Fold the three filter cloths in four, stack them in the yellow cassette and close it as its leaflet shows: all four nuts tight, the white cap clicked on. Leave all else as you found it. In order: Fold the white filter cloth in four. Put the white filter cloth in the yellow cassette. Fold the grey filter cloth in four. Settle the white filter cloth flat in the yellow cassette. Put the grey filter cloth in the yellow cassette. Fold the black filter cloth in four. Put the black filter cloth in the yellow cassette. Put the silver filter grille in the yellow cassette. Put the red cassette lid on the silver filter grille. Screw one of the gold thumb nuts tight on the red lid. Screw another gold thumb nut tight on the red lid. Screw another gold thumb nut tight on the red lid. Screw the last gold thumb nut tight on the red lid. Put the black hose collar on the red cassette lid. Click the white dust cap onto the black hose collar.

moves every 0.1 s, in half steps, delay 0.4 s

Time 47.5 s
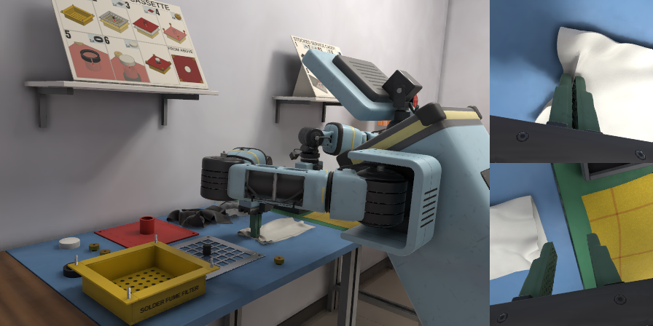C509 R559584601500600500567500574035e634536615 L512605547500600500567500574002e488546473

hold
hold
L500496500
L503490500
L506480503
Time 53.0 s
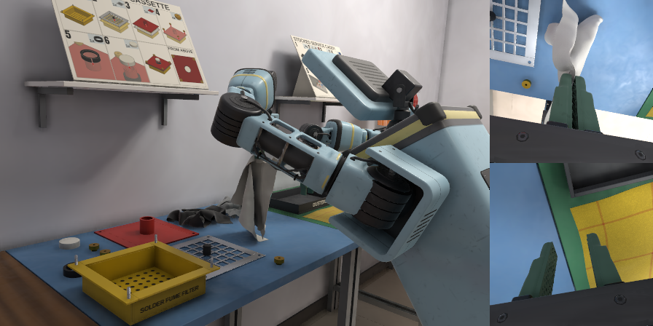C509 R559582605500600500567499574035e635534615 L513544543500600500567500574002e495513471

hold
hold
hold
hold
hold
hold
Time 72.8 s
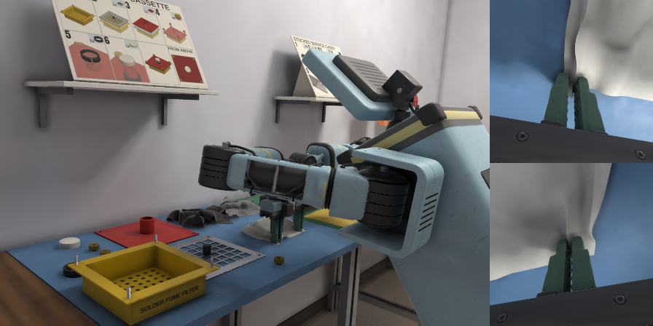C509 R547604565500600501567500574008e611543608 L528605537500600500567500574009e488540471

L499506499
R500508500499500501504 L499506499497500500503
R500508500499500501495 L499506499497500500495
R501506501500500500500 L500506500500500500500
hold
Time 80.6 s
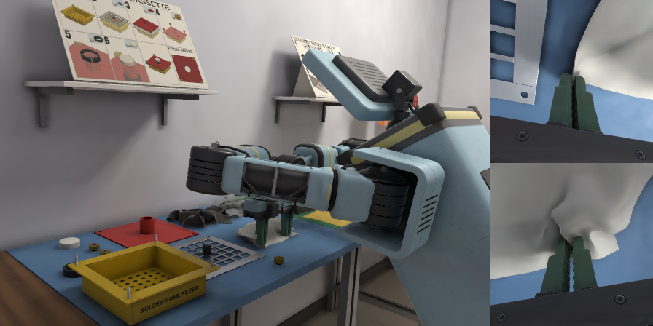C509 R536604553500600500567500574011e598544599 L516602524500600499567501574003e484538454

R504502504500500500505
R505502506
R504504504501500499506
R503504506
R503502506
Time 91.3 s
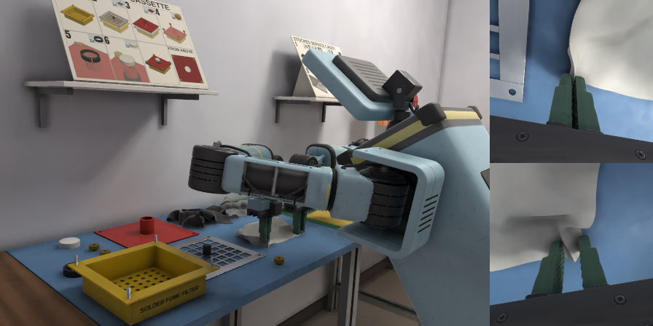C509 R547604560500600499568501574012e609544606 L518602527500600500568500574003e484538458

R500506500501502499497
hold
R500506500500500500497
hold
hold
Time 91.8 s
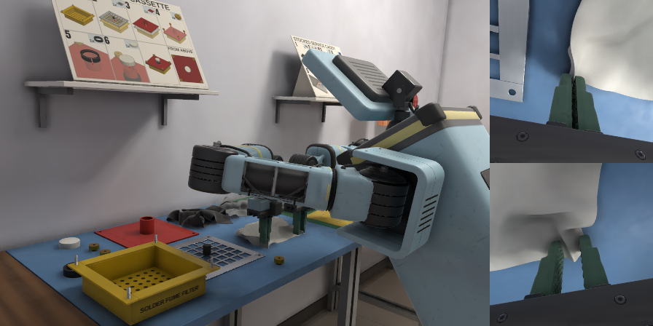C509 R547604560500600499567501574020e608545606 L518602527500600500568500574003e484538458

hold
R501508501500500497497
R501506501
R503506500500500500500
hold
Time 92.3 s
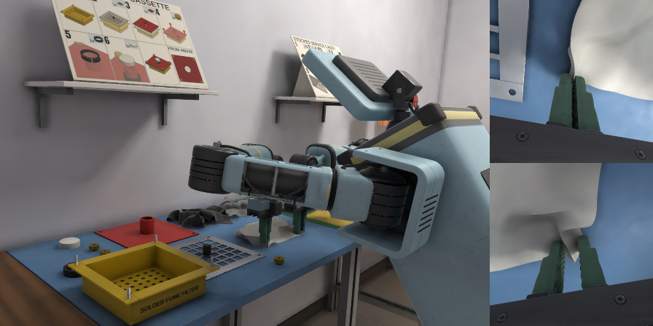C509 R547604560500600500567501574017e608545606 L518602527500600500568500574003e484538458

R501506501500500500497
R500506500500500497496
hold
hold
R500508500500500500497
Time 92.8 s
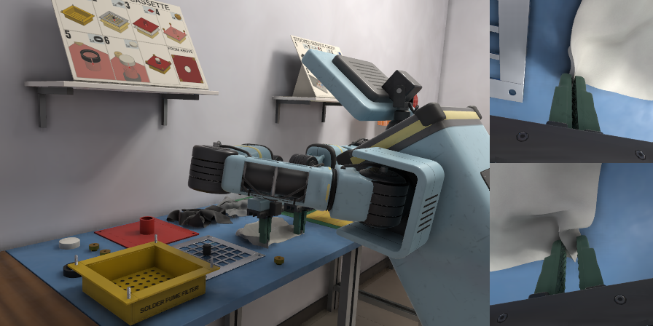C509 R547604560499600500567501574011e609545606 L518602527500600500568500574003e484538458

hold
R501506501
hold
R501506501500500500495
hold
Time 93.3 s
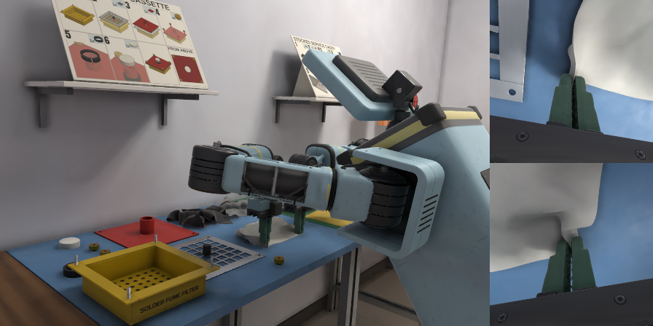C509 R547604560500600500567500574004e608545606 L518602527500600500568500574003e484538458

hold
hold
R501500501 L500494503
R503494503 L500488503
R504482504 L501482504
R504472504 L503478506
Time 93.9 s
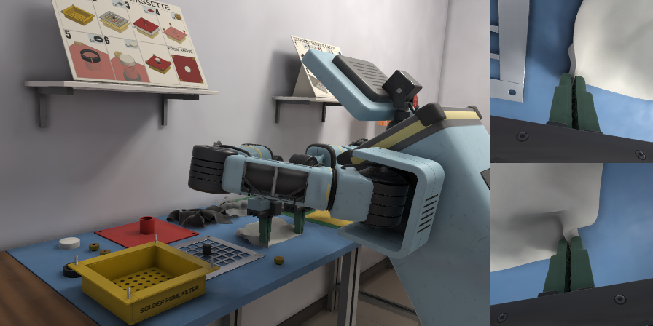C509 R547604560500600499567501574002e609545606 L518602527500600500568500574003e484538458

R504464504 L504470507
R504458504501500499500 L505466509500498500500
R504454507 L505462509
R505456506 L505462509
R507456507 L505462509e505476506
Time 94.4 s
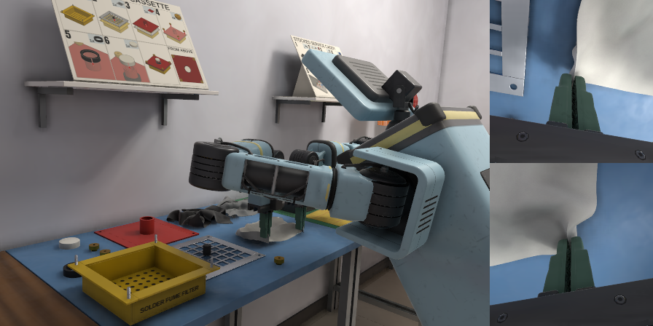C509 R548599561500600499567500574002e610542607 L519596528500600500568500574003e485536459

R507456507 L505460509e507474507
R508458509 L507458507e507476507
R508456509 L510458508
R510456508 L510458508
R510458508 L508458509
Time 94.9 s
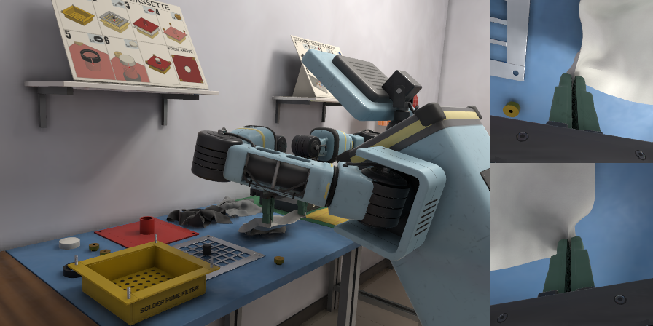C509 R550587563500600500567499574002e612536607 L520586530500600500567500574003e486530461

R510458508 L508456509
R509458510 L510458508
R508456509e514474501 L510458508
R508456509 L508458506
R510456508 L508456506501500499500
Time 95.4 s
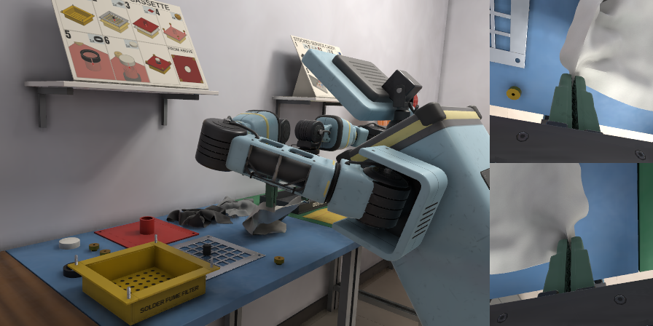C509 R552575565500600500567499574002e615530608 L522574533500600500567500574003e488525463

R511458509 L510456508e511474506
R511458506 L511458506e514472509
R512458505 L511458503e512474508
R514460501 L513460499
R514460498 L513460499
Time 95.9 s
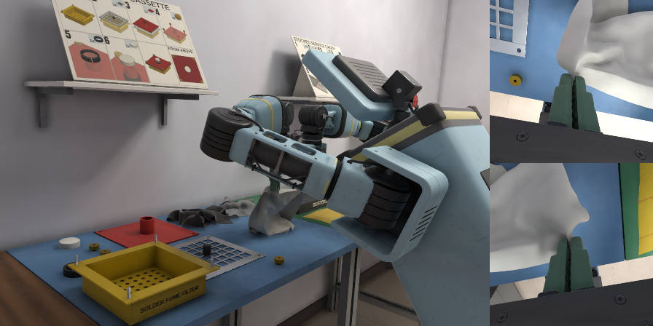C509 R555564567500600500567499574002e618524608 L525563534500600500567500574003e491519465

R516460497 L516460497
R517460495 L519460494
R520460493 L519462491
R520462490 L518462490
R518466490 L518466490
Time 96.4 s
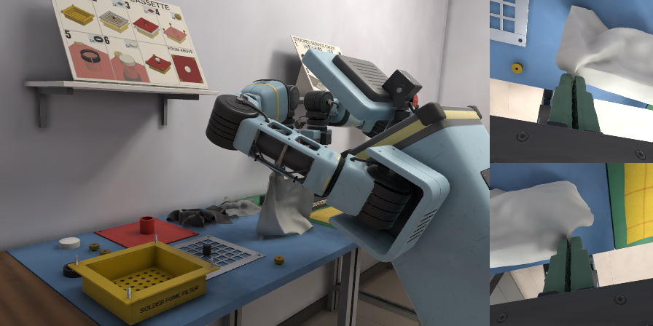C509 R558553567500600500567499574002e620519607 L528552534500600500567500574003e494513467

R515474492 L515472492
R510480496e507486496 L512480495
R507486496e507486496 L507486496
R504492499
L501498499
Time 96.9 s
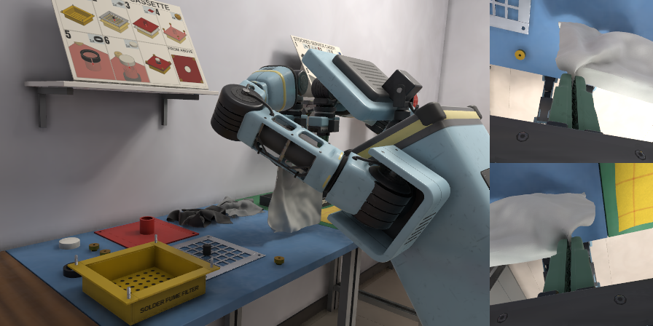C509 R563543565500600501567499574002e622515606 L533542532500600500567500574003e496508467

R500500500
hold
hold
hold
hold
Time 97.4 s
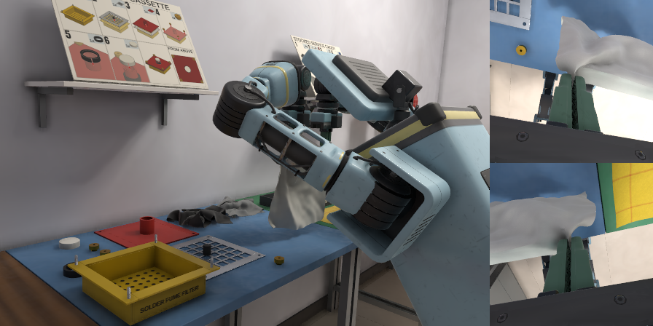C509 R564541565500600501567499574002e624513606 L534541531500600500567500574003e497507467

hold
hold
R499504501 L499504501
R499510501 L499510501
R500516503 L497518503
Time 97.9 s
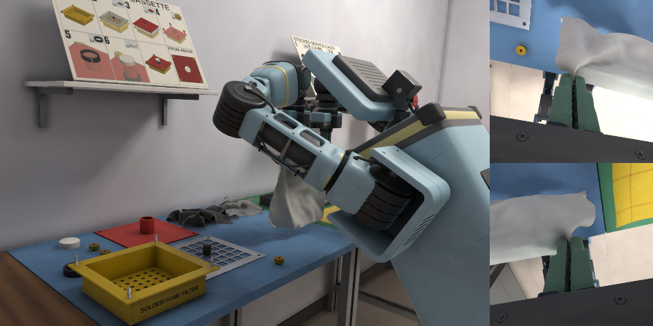C509 R564541565500600501567499574002e623513606 L534541531500600500567500574003e497507467

R498522504 L497522503e497504497
R495526507499500501500 L494528505
R492528510 L490530507
R487528512 L485530511
R484528515 L484528515
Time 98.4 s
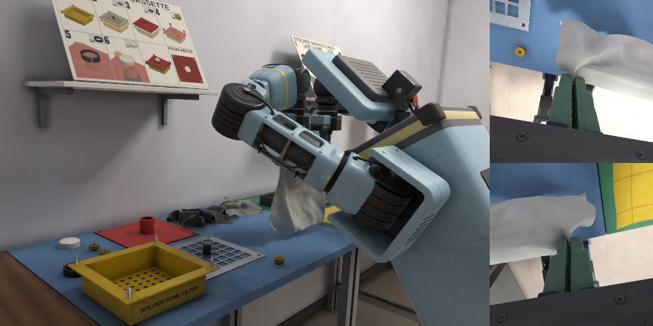C509 R564544565500600501567499574002e624515606 L534544532500600500567500574003e496508466

R482526516 L481526517
R481526517 L481526517
R481526517 L481526517
R481526517 L481526517
R481526517 L481526517
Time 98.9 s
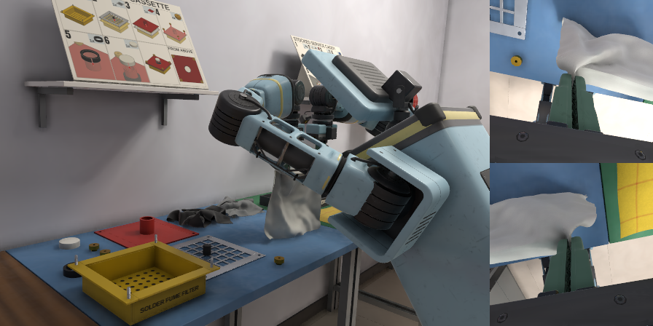C509 R561552569500600500567500574002e623519608 L530552535500600500567500574003e494513468

R481526517 L481526517
R481526517e494506500 L481526517
R481526517 L481524517
R481524517 L481524517
R481526517 L481526517
